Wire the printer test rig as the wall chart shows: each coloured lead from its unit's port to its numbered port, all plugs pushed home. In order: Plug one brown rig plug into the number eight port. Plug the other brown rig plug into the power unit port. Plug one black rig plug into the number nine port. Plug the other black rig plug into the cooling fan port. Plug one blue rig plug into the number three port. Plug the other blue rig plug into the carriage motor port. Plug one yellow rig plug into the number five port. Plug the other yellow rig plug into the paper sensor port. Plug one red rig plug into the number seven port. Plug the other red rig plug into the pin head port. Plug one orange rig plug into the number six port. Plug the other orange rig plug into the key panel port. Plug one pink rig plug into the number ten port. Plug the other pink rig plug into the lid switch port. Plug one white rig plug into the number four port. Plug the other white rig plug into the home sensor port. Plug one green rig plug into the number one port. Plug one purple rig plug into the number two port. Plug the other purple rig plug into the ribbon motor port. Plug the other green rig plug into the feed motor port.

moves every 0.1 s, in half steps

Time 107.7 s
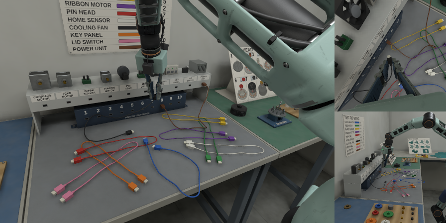C529 R497581432507595529597500478015e499483329

R574474544500442500500e577454541
R573476545500442500500e580466546
R566480547500442500500e583478549
R559488551500442500500e580496555
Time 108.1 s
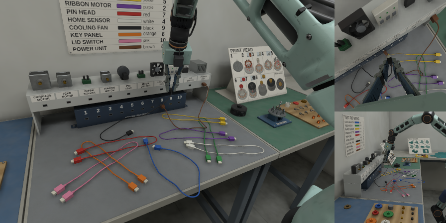C529 R512576442494595529598500522015e517475339

R549504553500446500500e572514558
R532534545501458501500e551532554
R510574527501480501500
R496594513
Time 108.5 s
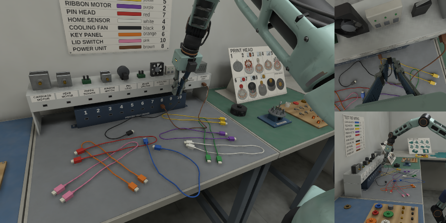C529 R517587450486595526589501545015e528482351

R494586506
R497562503
R499544501500500500500
R499526501
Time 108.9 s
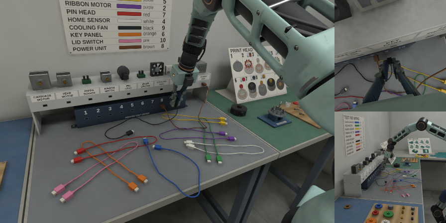C529 R517600451486595527589501545015e527489355

R500512500
hold
hold
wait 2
R497500506
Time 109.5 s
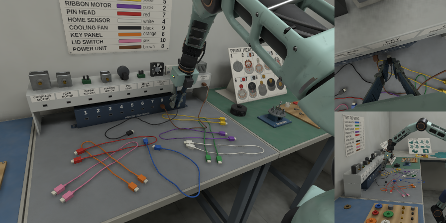C529 R517600451486595527589501545015e527490355

R493502510
R495504511
R496506510
R496506510
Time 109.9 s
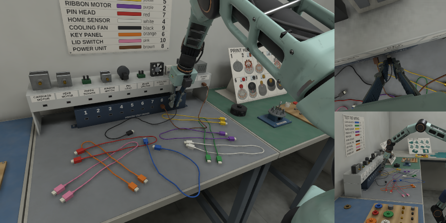C529 R516601453486595526589501545015e527493357

R495504509
R493502513
R490502516
R489504520503500500500
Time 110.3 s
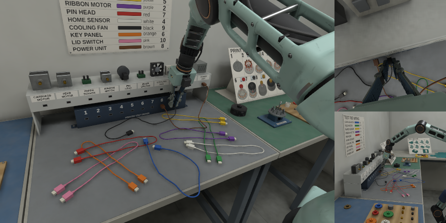C529 R515602454486596525589501545015e527495358

R486504523
R488504521
hold
hold
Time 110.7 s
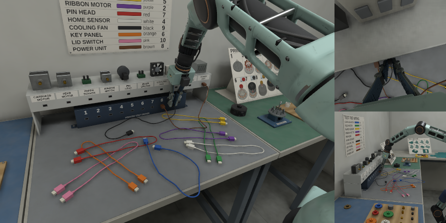C529 R515602455487596525589500545015e526497358

hold
R496502507
R500502500
R501500496
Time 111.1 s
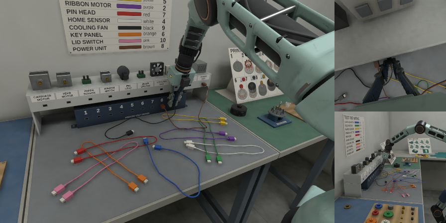C529 R515602455486595527589500545015e527496358

R503498494
hold
hold
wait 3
R503498494500500500511
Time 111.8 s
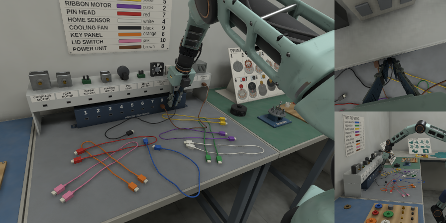C529 R515602455486595527589500545015e527495357

hold
hold
hold
R499502501
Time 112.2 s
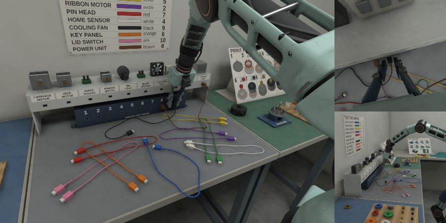C529 R515601454486595527589500545026e527494357

R497502506
R497502506503500503500
R500504500507500504500
R501502496511500505500
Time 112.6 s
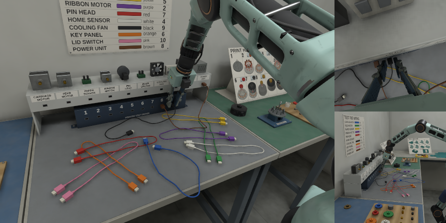C529 R515602455484594531589500545026e527493357

R503504494513500507500
R503502494511500505500
hold
R500500500
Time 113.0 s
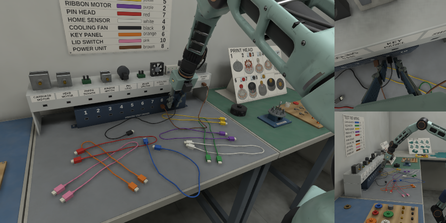C529 R515602454482591537589500545026e530488356

hold
hold
hold
R500500500500500500474
hold
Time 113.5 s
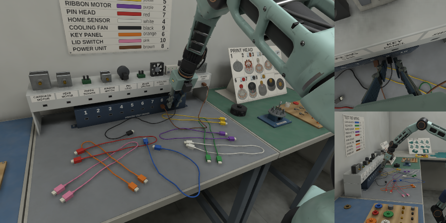C529 R515603454482591537589500545024e530489356

hold
hold
hold
hold
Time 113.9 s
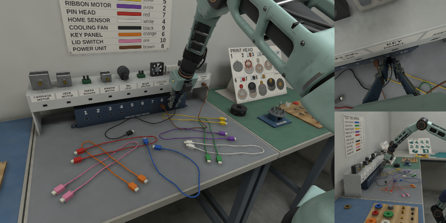C529 R515603454482591537589500545015e530489356

hold
R499502504
R496502510
R493504516
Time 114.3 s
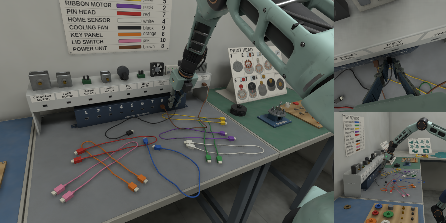C529 R515602454482592536589500545015e530489356

R489504520
R489504523
R488504524
hold
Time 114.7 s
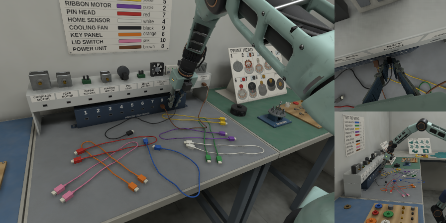C529 R515602454482592535589500545015e529491357

R489504523
R492504514
R497502506
R499502501
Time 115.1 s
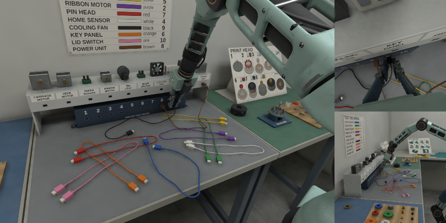C529 R515603454482592536589500545015e530490356

R500500500
R500500500
hold
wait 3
R500500500500500500510
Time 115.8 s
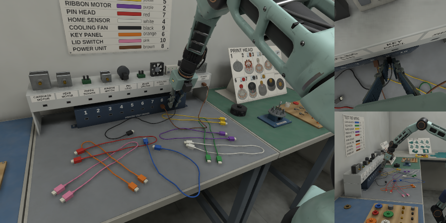C529 R515603454482591537589500545015e530489356

hold
hold
hold
R503488497
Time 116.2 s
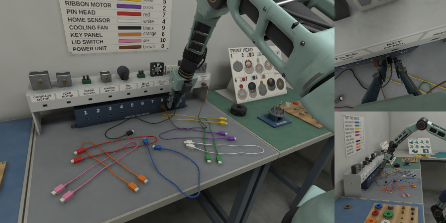C529 R515603454482591536589500545025e530489356

R504470493
R507444487e498462476
R510418481e499444463
R509416467500510500500e488438452
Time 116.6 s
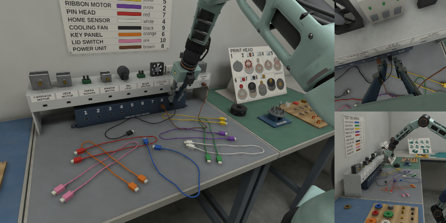C529 R516591452482591537589500545025e530480351

R502440449497528500500
R486470439496546499500
R472492440496558499500
R459506444496562499500
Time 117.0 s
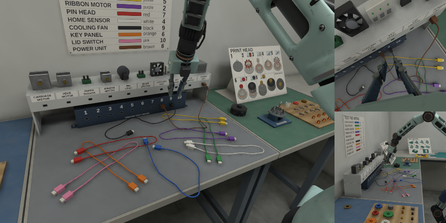C529 R514582439493592539599501516025e518472337

R451512447496564499500
R442512447496564499500
R437512450496562499500
R431514450497564500500
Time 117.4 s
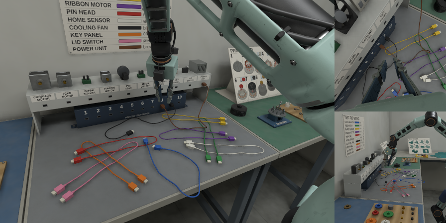C529 R502584428512593535595500468025e496481324

R427514449497562500500e427576458
R423514451496560502500
R420514454497560503500
R421514455497558503500
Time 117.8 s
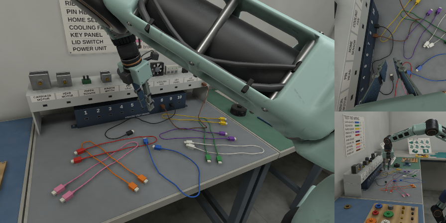C529 R485587418525594524570500429025e484497317

R420514456497556503500
R426512462497550503500
R440512470499542504500
R457514478500532503500
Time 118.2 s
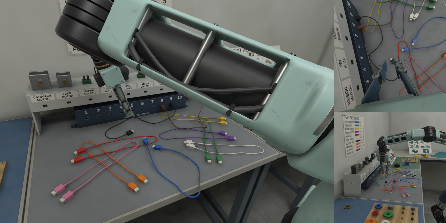C529 R469590409531594513539500408025e481508321

R470514485499518501500
R481512493499508501500
hold
hold
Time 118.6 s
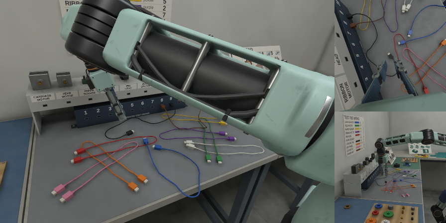C529 R465592408532594510531499405025e482512323

R500500500
hold
hold
R506508500500490500500
R510518498500480500500
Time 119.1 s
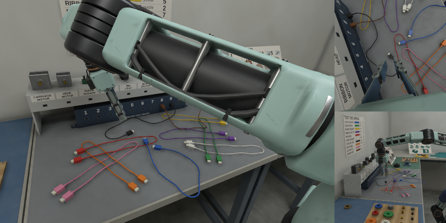C529 R465593408531594510533499406025e481511322

R511524497500468500500e485490464
R513524498500458500500e485484458
R511528500501454499500
R511532500501456499500
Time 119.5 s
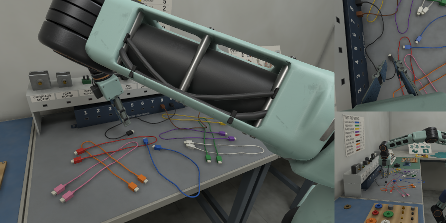C529 R468598407527594519559499419025e478508314

R510542498500470500500
R510548501501486501500
R506544500
R503528500
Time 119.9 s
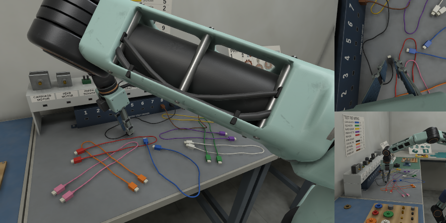C529 R470608407524594523570500429025e477509313

R500512500500500500500
R500504500
hold
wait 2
R500500500500500500475
